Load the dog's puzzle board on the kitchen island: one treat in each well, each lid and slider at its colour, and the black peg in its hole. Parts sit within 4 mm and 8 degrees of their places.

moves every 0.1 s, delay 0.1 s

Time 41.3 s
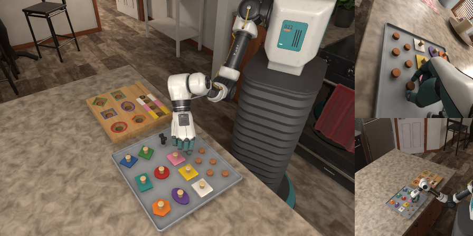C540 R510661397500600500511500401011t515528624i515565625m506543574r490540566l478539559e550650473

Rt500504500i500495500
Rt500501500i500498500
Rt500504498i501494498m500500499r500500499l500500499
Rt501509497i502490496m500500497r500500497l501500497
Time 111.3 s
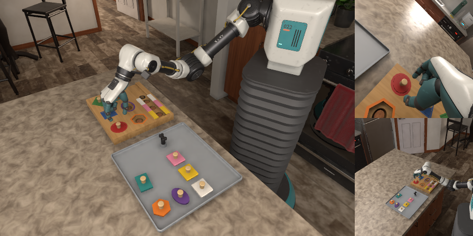C540 R449647421500600497428497431028t515517625i515576625m506544574r490541566l478540559e520636486

R537498453501501500500
R538499452
R538498452
R538498452
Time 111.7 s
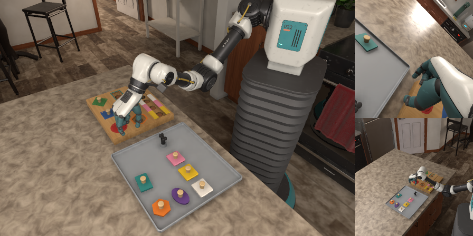C540 R463647402500600498427498431028t515517625i515576625m506544574r490541566l478540559e532636468

R538498453501501500500
R538499453
R538498452
R537498453
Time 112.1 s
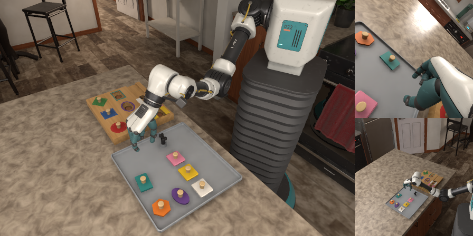C540 R478647384500600499427499432028t515517625i515576625m506544574r490541566l478540559e544631454

R537499453500501500500
R538500453
R537501454501501500500
R535503458
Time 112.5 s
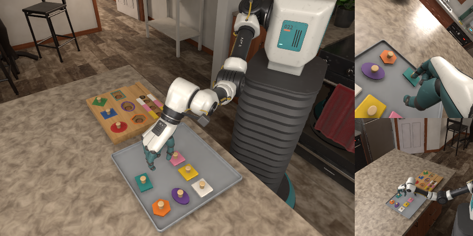C540 R492648365500600499426500433028t515517625i515576625m506544574r490541566l478540559e554622444

R528505466
R522507475
R513508485
R507509492
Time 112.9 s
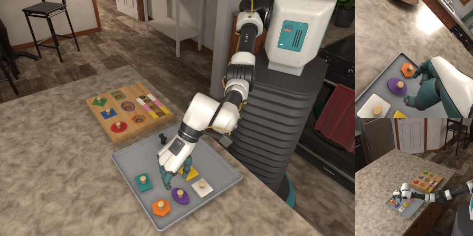C540 R502650352500600500426501433028t515517625i515576625m506544574r490541566l478540559e558614439

R503505497
hold
hold
hold
R502504501t500506500i500495500
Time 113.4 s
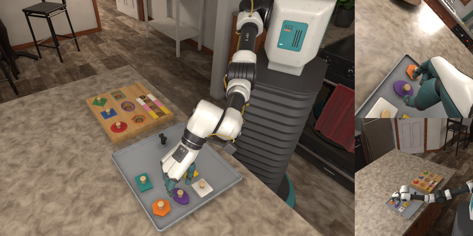C540 R503653351500600500426500433028t515517625i515576625m506544574r490541566l478540559e558613438

R501509501
R501513501500501501500i500495500
R501512501t500505500i500495500
R502510501t500505500i500495500
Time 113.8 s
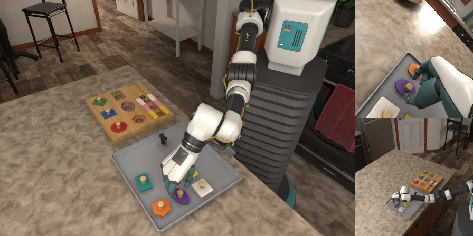C540 R503657351500600500425500434020t515522625i515571625m506544574r490541566l478540559e558615439

R501506501t500505500i500495500
Rt500505500i500494500
Rt500505500i500494500
R502498500t500505500i500494500
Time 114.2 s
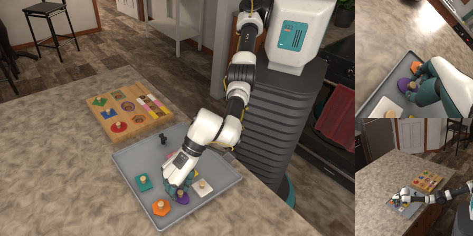C540 R503660351500600500425500434011t515528625i515565626m506544574r490541566l478540559e558615439

Rt500502499i500497499
Rt500507498i501493498m500500499r500500499l501500499
Rt501511497i502490497m500500497r500500497l501500497
Rt501511497i502490497
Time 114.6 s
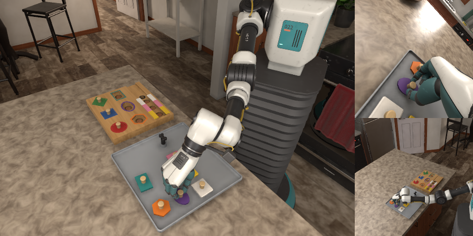C540 R503660351500600500425500434004t515533624i516559625m506544574r490541565l479540559e558615439

Rt501510497i502490497m500500497r500500497
Ri501490497m500500497r500500497l500500498
Rm500500497l500500498
Rm500500497r500500497l500501498
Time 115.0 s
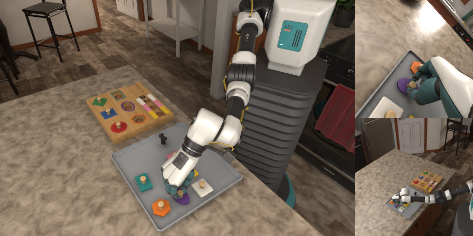C540 R503660351500600500425500434002t515534624i516559625m507544570r490540561l479540556e558615439

hold
Rm500500497r500501497l500501498
R501495501
R501489501
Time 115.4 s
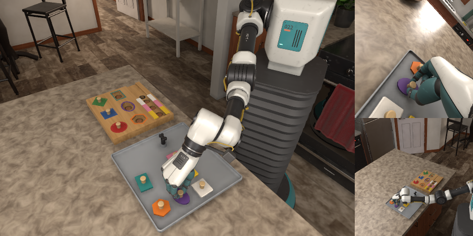C540 R503659351500600500425500434002t515534624i516558625m507544566r490541558l479541553e558615439

R499481506m500500497r499501498l500501498
R495474513
R489474526500501500500
R482478538500502500500
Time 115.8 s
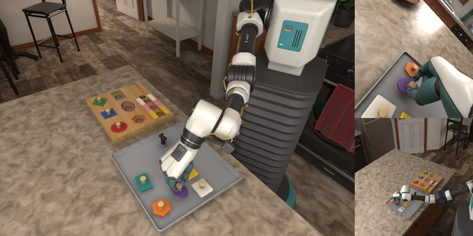C540 R500650357500600499425499434002t515534624i516558625m507544563r490542556l478542551e558618441

R478485547500503500500
R476490550500503500500
R475493551500504500500
R475496551500504500500
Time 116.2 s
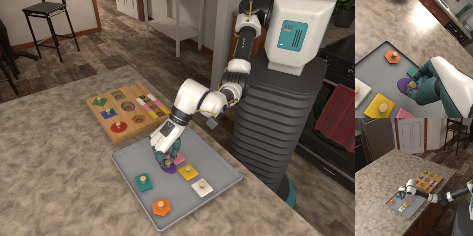C540 R489647377500600499422499438002t515534624i516558625m507544563r490542556l478542551e554630449

R476497550500503500500
R476498551501503500500
R476498550501503500500
R475499551500503500500
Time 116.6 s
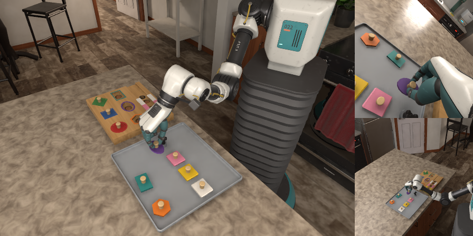C540 R481647394499600499419499441002t515534624i516558625m507544563r490542556l478542551e546638461

R475498551500503500500
R475498551500503500500
R476498551500504500500
R476498551500504500500
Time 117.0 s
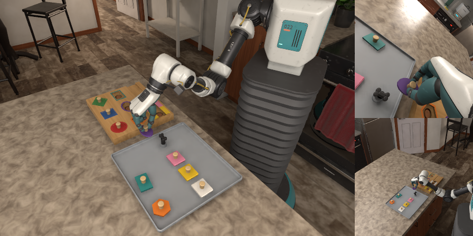C540 R469647416499600498417499445002t515534624i516558625m507544563r490542556l478542551e535644477

R475498551500503501500
R475498551500503500500
R476499550500503500500
R476498550500503500500
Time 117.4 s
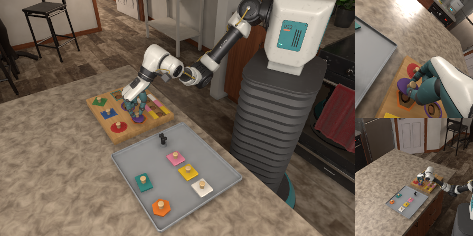C540 R460647433499600498415498448002t515534624i516558625m507544563r490542556l478542551e523643500

R476499548500503500500
R478500545499503500500
R483502537499503500500
R488503527
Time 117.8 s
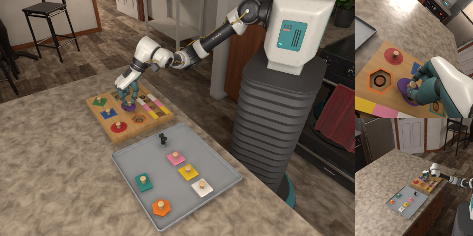C540 R451648451499600498413498451002t515534624i516558625m507544563r490542556l478542551e513632526

R493504516
R497505507
R500504502
hold
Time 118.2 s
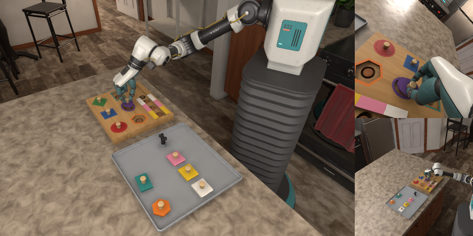C540 R448650455499600497412498452002t515534624i516558625m507544563r490542556l478542551e511628534

hold
hold
R500501499499500501500
R500504499498500502500
R501506500498501501500
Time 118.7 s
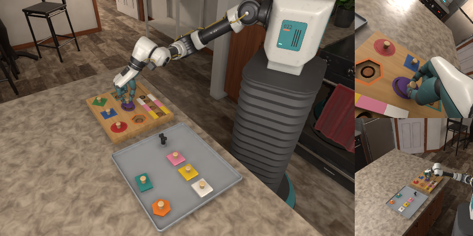C540 R448651455498600497412497452002t515534624i516558625m507544563r490542556l478542551e512628534

R501505500
R501504500
R501504499
R501503500
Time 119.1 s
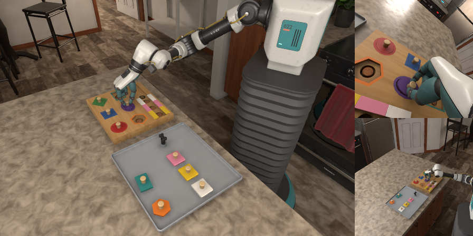C540 R448654455498600495412496453002t515534624i516558625m507544563r490542556l478542551e513629535

R501503500
hold
hold
hold
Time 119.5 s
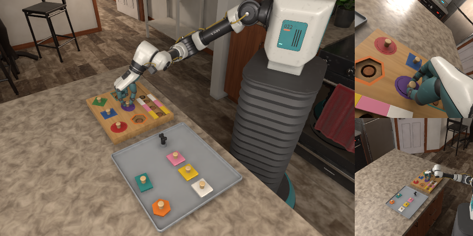C540 R448655455498600495412496453002t515534624i516558625m507544563r490542556l478542551e513630535

hold
hold
R501497500t501504499i501495498
R501496500t501500500i500499500
Rt500498500i500502500
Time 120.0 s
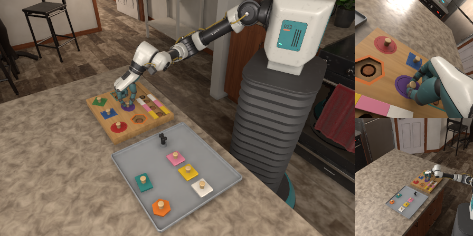C540 R448655455498600495412496453003t516534624i516558625m507544563r490542556l478542551e513629535

R502496499t500496500i500504500
R502493499t499491500i499510500m500500502r500499502l500499501
R502488499t499491500m500498504r500497503l500500503
R501480500t499495500m500499507r500499506l500499504
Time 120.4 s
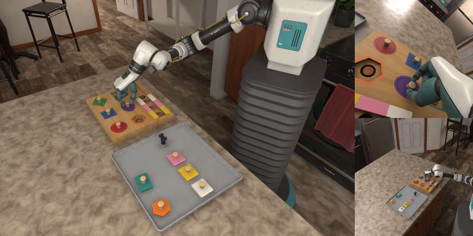C540 R448653455498600495412496453012t515527624i515565625m507544564r490541557l478541552e512628535

R501475500t500498500m500500506l501497504
R501472500m500500503r500500503l501498505
R501475500m500500502r500500502
R501482500m499500502r500500502
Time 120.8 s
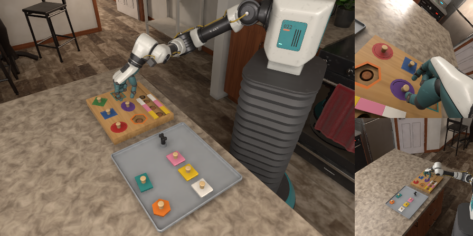C540 R448645455498600495412496453018t515524624i515570625m507543570r490540562l479539557e509623536

Rr500500502l500500502
Rm500500502r500500502
Rr500500502
Rm500501502
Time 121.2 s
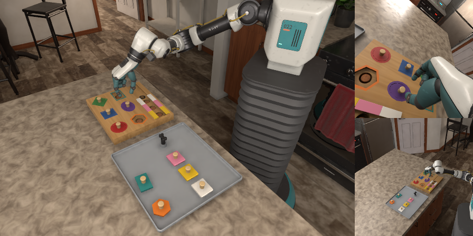C540 R448642455498600495412496453018t515524624i515570625m506543574r490540566l478539560e508622536

hold
hold
R501499499
R501499498
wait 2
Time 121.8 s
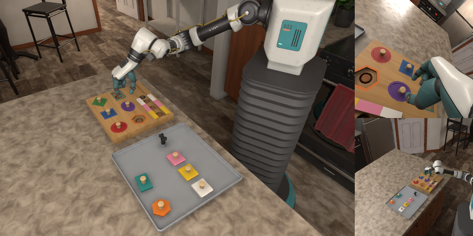C540 R448642455498600495412496453018t515524624i515570625m506543574r490540566l478539560e509623535

R501498500
hold
B502503496
B508512486
B517526471
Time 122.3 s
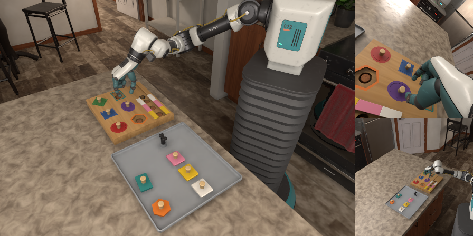C540 R448642457498600495411496454018t515524624i515570625m506543574r490540566l478539560e510623535

B525538458
B531546448
B533548445
B532546448
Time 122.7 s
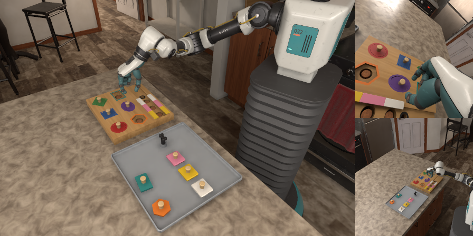C540 R455641459497600496406495467018t515524624i515570625m506543574r490540566l478539560e525624529

R496502503500500500500 B527539455
B520529466
B511515481
hold
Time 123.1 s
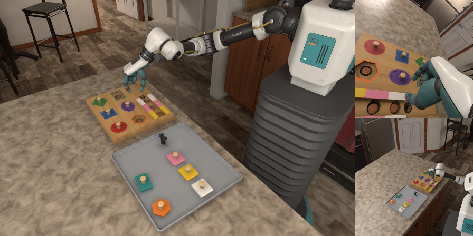C540 R457642462496600496403496476018t515524624i515570625m506543574r490540566l478539560e536622526

hold
hold
hold
hold
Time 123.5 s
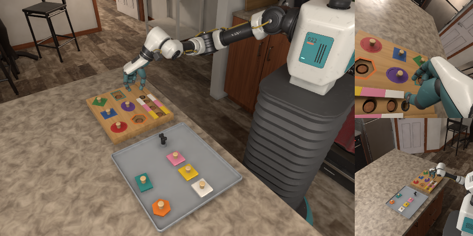C540 R457642464497600496403496476018t515524624i515570625m506543574r490540566l478539560e536623526

hold
hold
hold
hold
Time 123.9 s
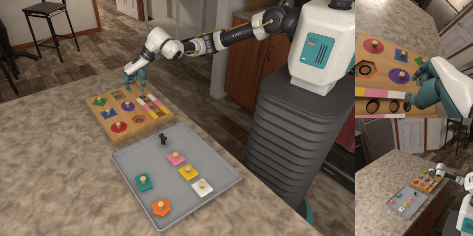C540 R457642463496600496403496476018t515524624i515570625m506543574r490540566l478539560e536623526

hold
R501498498t500498500i500502500
R502495493t500494500i500506500
R503493487i500506500
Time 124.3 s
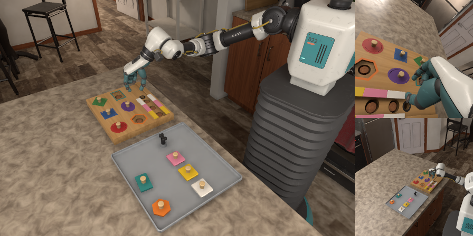C540 R457642462496600496403496476021t515522624i515572625m506544574r490540566l478539560e536624524

R505494476
R506495466
R508496454501501499500
R510496446
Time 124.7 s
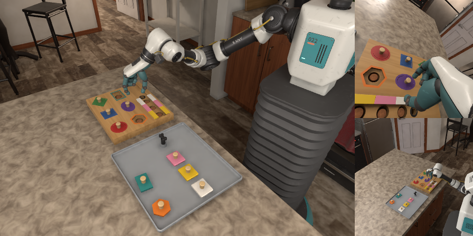C540 R459640451497600496403496477027t515518624i515576625m506544574r490540566l478539560e536636503

R511497442
R511498443501500500500
R512498444
R512498443501501500500
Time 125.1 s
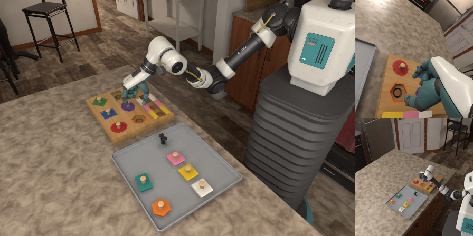C540 R463640428498600497403497477027t515518624i515576625m506544574r490540566l478539560e541641470

R511498444501501500500
R511498443501501499500
R511498444
R511498443
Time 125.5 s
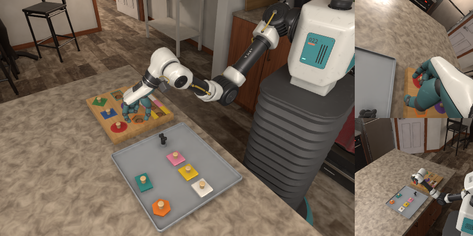C540 R467640406499600498402499478027t515518624i515576625m506544574r490540566l478539560e547636448

R511499444501500500500
R511500444
R511502444500501500500
R511506444500501500500
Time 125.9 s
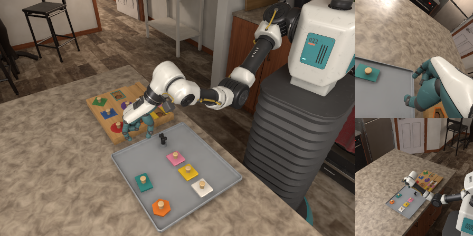C540 R472641381500600500402500479027t515518624i515576625m506544574r490540566l478539560e553627433

R510511448
R509516454
R507520467500500500500
R505521479
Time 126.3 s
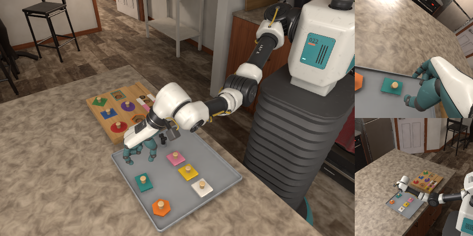C540 R474646366500600500402500479027t515518624i515576625m506544574r490540566l478539560e555618424

R503518491
R502513496
R502506499
R502502500
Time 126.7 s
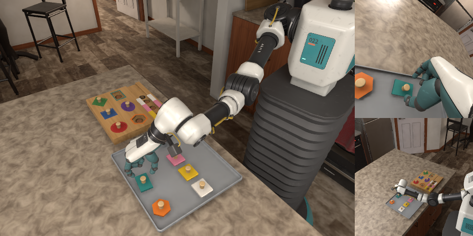C540 R475653363500600500402500479027t515518624i515576625m506544574r490540566l478539560e556617424

hold
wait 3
R502498501
R502498502
hold
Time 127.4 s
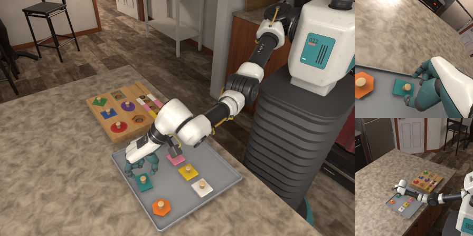C540 R475653363500600500402500479027t515518624i515576625m506544574r490540566l478539560e556618424

hold
hold
R501503500t500505500i500495500
R500509499
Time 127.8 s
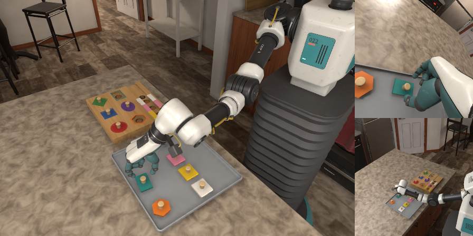C540 R475653363500600500402500479026t515518624i515575625m506544574r490540566l478539560e556618424

R500513499i500495500
R500512499t500503500i500495500
R501509500t500503500i500495500
R502506501i500495500
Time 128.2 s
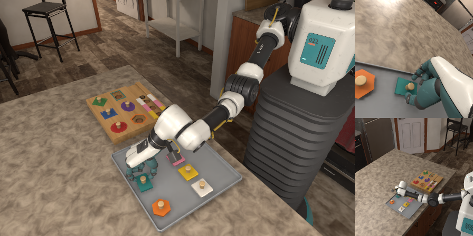C540 R474659363500600500402500479017t515524624i515568625m506544574r490540566l478539560e556619424

R502502501t500503500i500495500
Rt500503500i500495500
Rt500503500i500495500
Rt500503500i500494500
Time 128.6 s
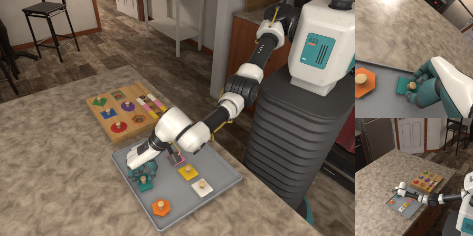C540 R474660363500600500402500479012t515527624i515563626m506544574r490540566l478539560e556619425

Rt500504500i500494500
Ri501494500
Rt500498500i501494499
Ri501494500
